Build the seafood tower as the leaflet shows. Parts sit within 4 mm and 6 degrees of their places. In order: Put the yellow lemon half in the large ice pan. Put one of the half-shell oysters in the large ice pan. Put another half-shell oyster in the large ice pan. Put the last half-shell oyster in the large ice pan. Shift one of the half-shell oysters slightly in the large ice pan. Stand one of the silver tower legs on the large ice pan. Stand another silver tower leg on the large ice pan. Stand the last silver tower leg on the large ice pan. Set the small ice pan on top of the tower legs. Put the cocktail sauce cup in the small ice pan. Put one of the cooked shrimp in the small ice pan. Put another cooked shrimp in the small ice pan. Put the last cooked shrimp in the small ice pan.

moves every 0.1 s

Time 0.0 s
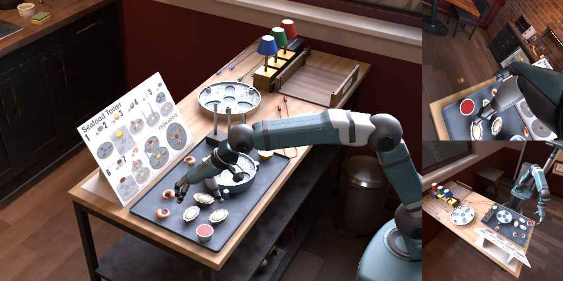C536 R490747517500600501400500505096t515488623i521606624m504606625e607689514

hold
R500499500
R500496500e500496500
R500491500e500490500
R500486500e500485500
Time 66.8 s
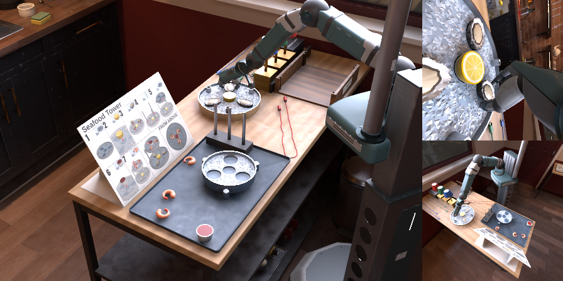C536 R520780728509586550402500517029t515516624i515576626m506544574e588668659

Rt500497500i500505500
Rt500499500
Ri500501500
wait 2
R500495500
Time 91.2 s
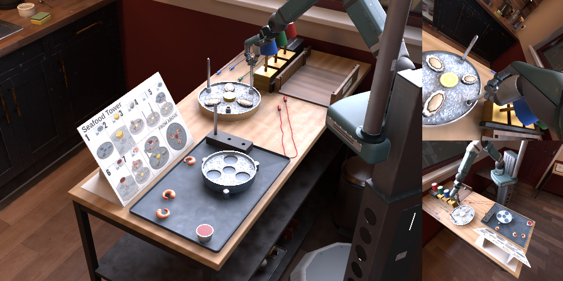C536 R543747721500600500436500577002t515537624i525553626m506556625e607636650

R501508499t500502500i499499500m500499500
R501503499t500499500i500501500m500501500
Rt500497500i501503500m500503500
Rt500495500i500505500m500505500
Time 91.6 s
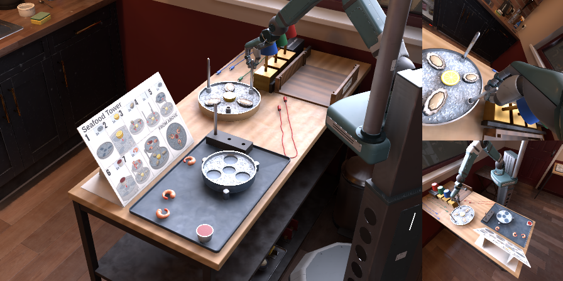C536 R543749720500600500436500577006t514535624i525555626m506557625e606637650

Rt501490500i500514499m500511500
Rt501493500i499512499m500508500
Ri499507500
hold
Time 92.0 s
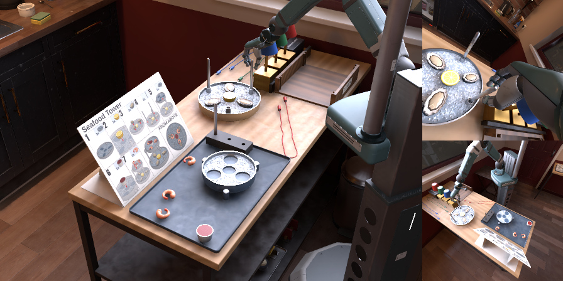C536 R543749720500600500436500577025t515527624i524567625m506567625e606637650

hold
hold
hold
hold
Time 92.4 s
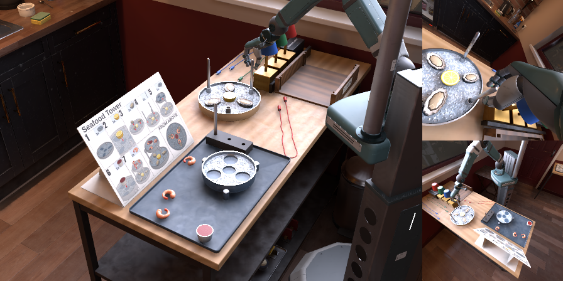C536 R543749720500600500436500577025t515527624i524567626m506567625e606637650

hold
R500494500
R500486500
R500477500
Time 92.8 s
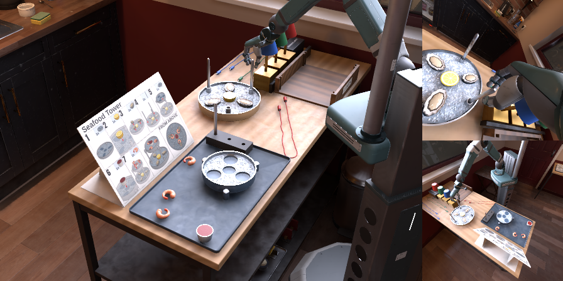C536 R543747720500600500436500577025t515527624i524567626m506567625e607636649

R499473497i500501499m500501500
R493474486500497500500
R487478473500495500500i500501500
R480482458500492500500
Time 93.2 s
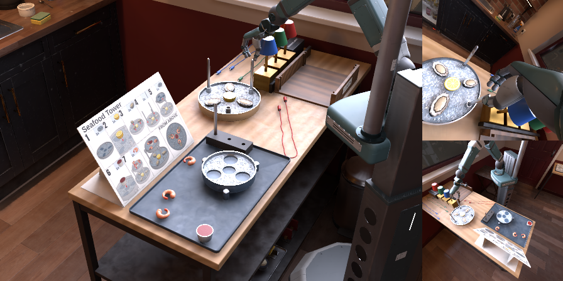C536 R542737717500600500434500576026t515527624i524567625m506568625e609631643

R475485449500490500500
R473490443500488500500
R471494441499488500500
R471499441499488500500
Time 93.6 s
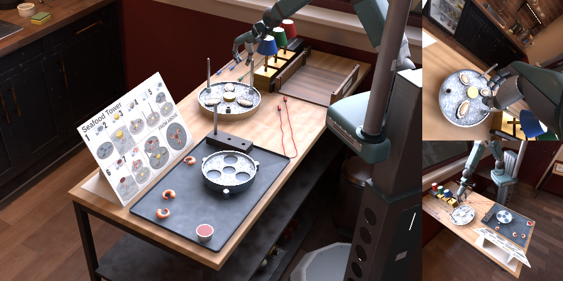C536 R530732694500600500423500564026t515527624i524568626m506568625e609626633

R471502441499488500500
R471506440500487500500
R471507440500487500500
R471510440499487500500
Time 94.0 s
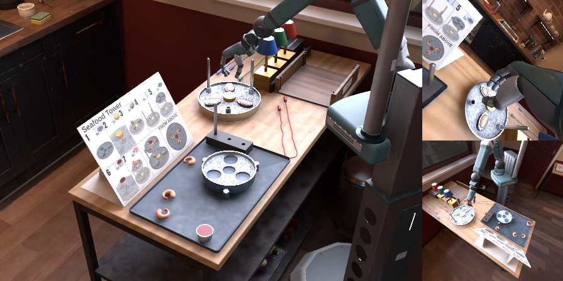C536 R518734670500600501413500549026t515527624i524568626m506568625e604625626

R471511441499488500500
R473512445499489500500
R477511452500490500500
R484508465500493501500
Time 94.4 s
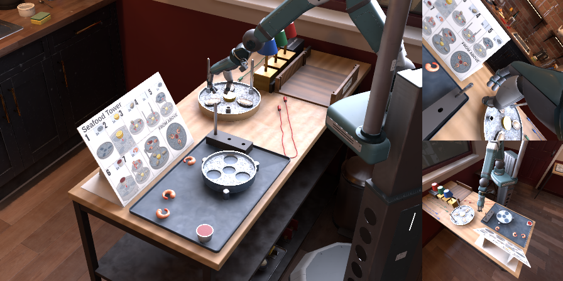C536 R507738649501600500406501534026t515527624i524568626m506568625e598628620

R490504477500496501500
R495502488
R498501495500499500500
hold
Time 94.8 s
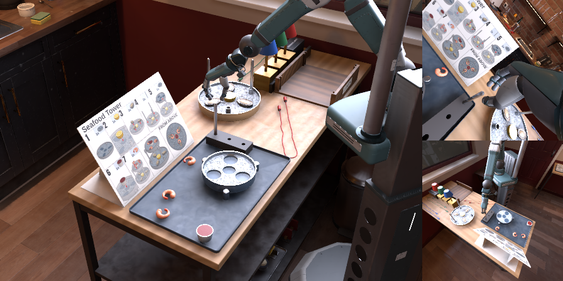C536 R504740643500600500405500530026t515527624i524568626m506568625e596629618

hold
hold
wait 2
R500505500
R500511499
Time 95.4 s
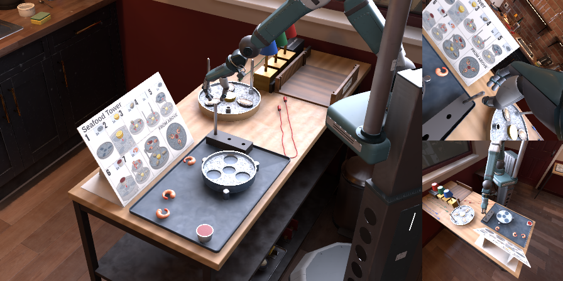C536 R504741643500600500405500530026t515527624i524568626m506568625e596629618

R500521498
R499526497
R500524498
R500516499500500500500
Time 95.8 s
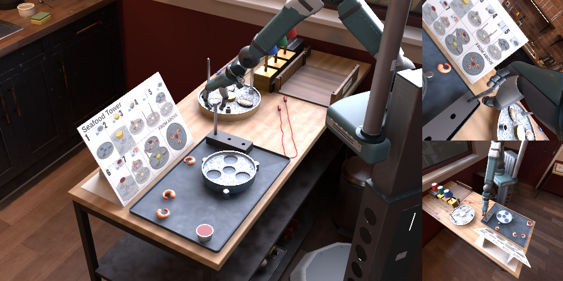C536 R504750642500600500404500530026t515527624i524568626m506568625e591633620

R500508499
hold
hold
Rt500505500i500494500m500495500
hold
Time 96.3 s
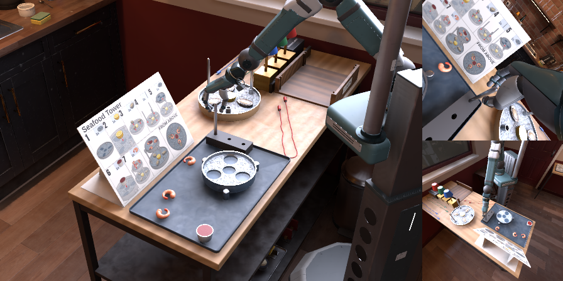C536 R504752642500600500404500530026t515527624i524567626m506568625e590634620

Rt500505500i500494500m500495500
Rt500505500i500494500m500495500
Rt500504500i500494500m500495500
Rt500504500i500494500m500495500
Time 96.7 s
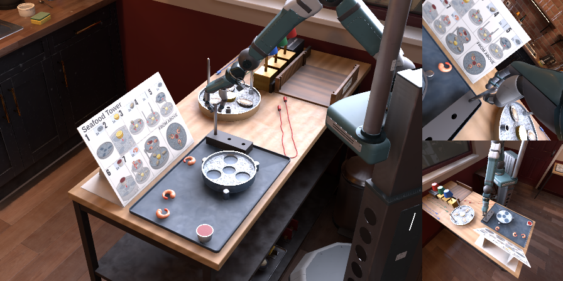C536 R504751642500600500404500530012t515533625i524560626m506561625e590634620

Rt500505500i500493500m500495500
Rt500505500i500493499m500495500
Rt500499500i499499499m500495500
Rt500504499i499496499m500499499
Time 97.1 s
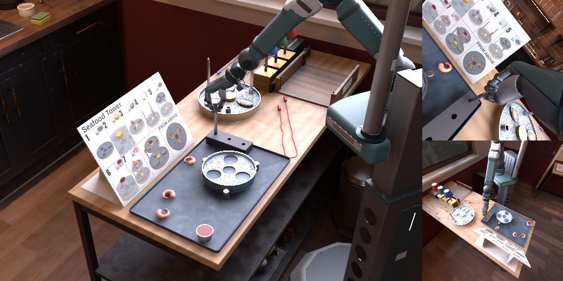C536 R504751642500600500404500530004t515535625i525553626m506555626e590634620

Rt501509497i499496499m500498498
Rm500500499
Rt501506498i499497499
Rm500498499
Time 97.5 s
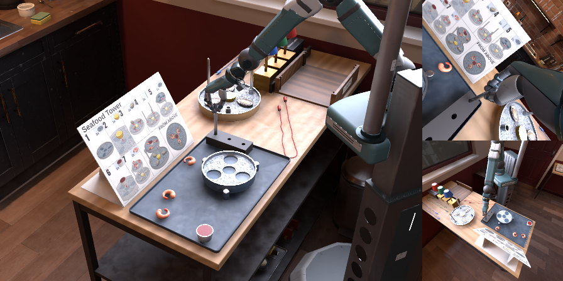C536 R504751642500600500404500530003t515537624i525553626m506557626e590634620

Rm500497499
hold
hold
R501497500i499496498
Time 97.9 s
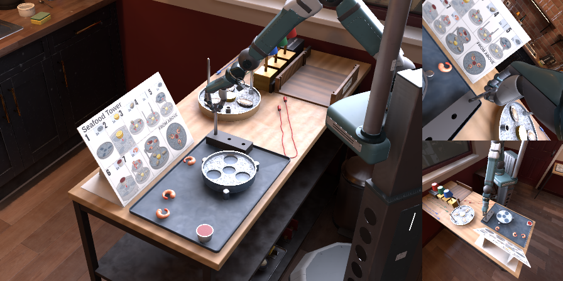C536 R504751642500600500404500530003t515537624i524553626m506556625e590634620

R500492500t501506498
R500485500m500497498
R500478500i499497499
R501475501t501507498
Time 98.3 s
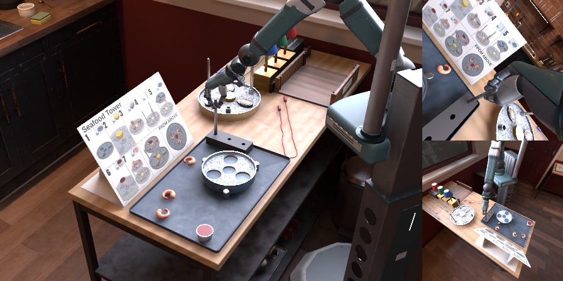C536 R504746642500600500404500530003t515537624i525553626m506556625e592631619

R501475503i499496499
R504479513500502500500
R507482525500505500500
R512483539500508500500
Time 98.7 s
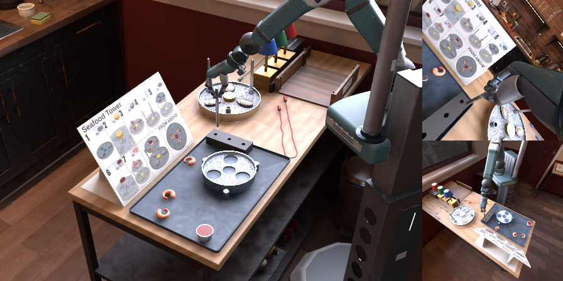C536 R506737647500600500406500533003t515537624i525553626m506556625e598628619

R514483550500510500500
R517487557500511500500
R517491560500512500500
R516497555500510500500
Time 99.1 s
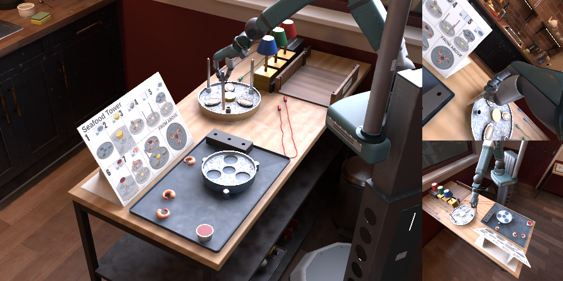C536 R512732668500600500412500547003t515537624i525553626m506556625e602626625

R514503547500509500500
R511508533500506500500
R507511521500503500500
R504511511501501500500
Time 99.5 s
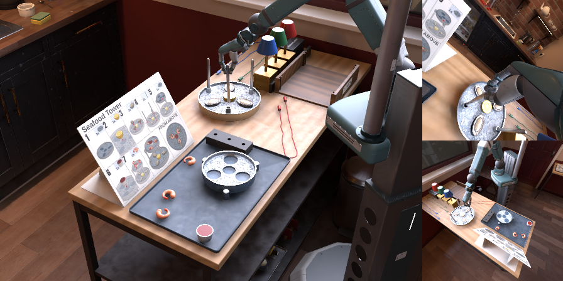C536 R516734682500600499417500555003t515537624i525553626m506556625e602629631

R502511504
R501507501
hold
hold
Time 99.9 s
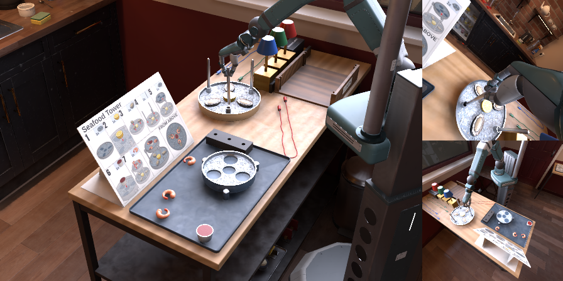C536 R517738683500600500417500555003t515537624i525553626m506556625e601630632

hold
hold
hold
hold
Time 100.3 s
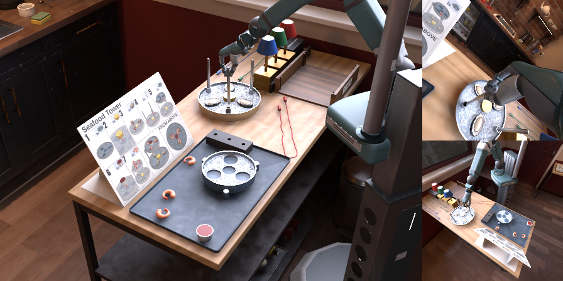C536 R517738683500600500417500555003t515537624i525553626m506556625e601630632

R499502499
R497505497
R497509497t502507498
R499511499
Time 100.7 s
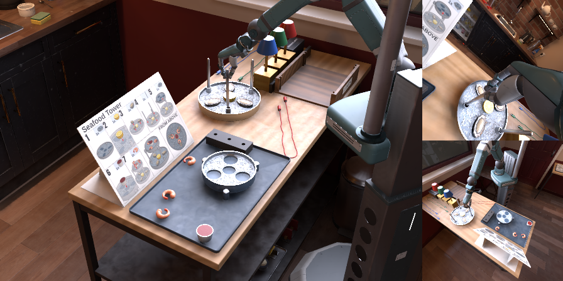C536 R516740683500600500416500555003t515537624i525553626m506556625e599631633

R500511500
R500509500500500500500
hold
hold
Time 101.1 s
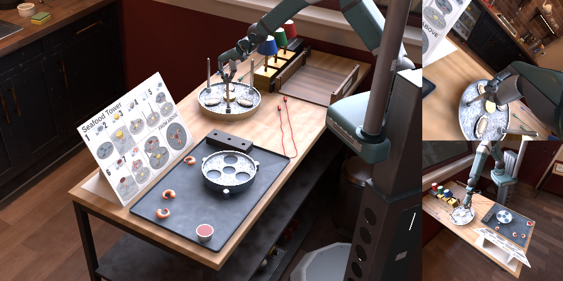C536 R516743683500600500416500555003t515537624i525553626m506556625e598633634

hold
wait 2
R502506500
R503511501
R504515502
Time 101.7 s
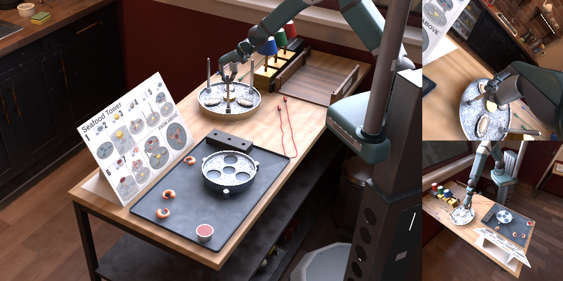C536 R517746683500600500416500555003t516537624i525553626m506556625e597633634

R504513502500501500500t501505499i499497499
R504509501t500502500i500499500m500499500
R502503501t500499500i500501500m500501500
Rt500497500i500503500m500503500
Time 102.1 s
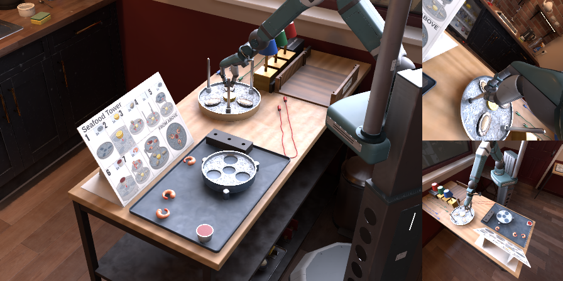C536 R518749683500600500417500556005t515536625i525554626m506557625e596635635

Rt500495500i500505500m500505500
Rt500490500i500514500m500511500
Rt500493500i499513500m500508500
Rt500496500i499508499
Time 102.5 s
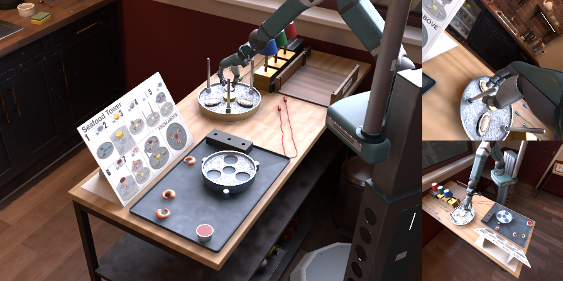C536 R518749683500600500417500556024t515527625i525567626m506566625e596635636

Ri499501499
hold
hold
hold
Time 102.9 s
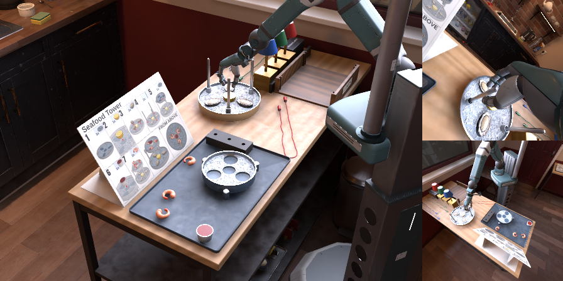C536 R518749683500600500417500556025t515527625i524566625m506567625e596635636

hold
hold
R500494500
R500486500
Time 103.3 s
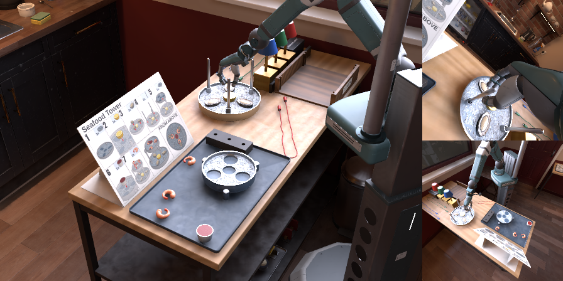C536 R517748683500600500417500556025t515527625i524566625m506567625e596634635

R500477499
R500473497500498499500t500494500i500506500m500505500
R499473486501494496500t500493500i500508500m500507500
R498477472502488494500
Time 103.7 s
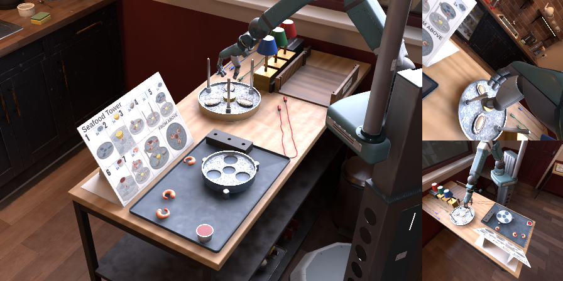C536 R517737680503600501414502551035t515522625i524572625m506572625e601630632

R497483455502482491500i500503500
R496489442503477489500
R495497435503474488500
R495504433503473488500
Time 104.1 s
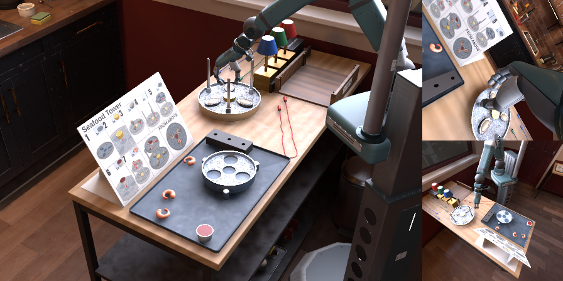C536 R516734657517598509403515521039t515520625i524574625m506574625e602626623

R495511433503472488500
R496515432504471488500
R496519432504471489500
R496522432504471489500
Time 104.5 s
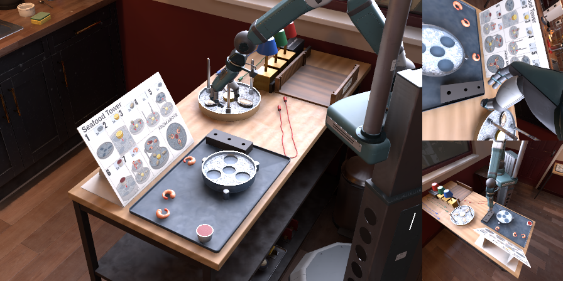C536 R514740631526594523406530482039t515520625i524574625m506574625e597627614

R496525433504471489500
R497526434504471490500
R497526435504470491500
R498527435504470491500
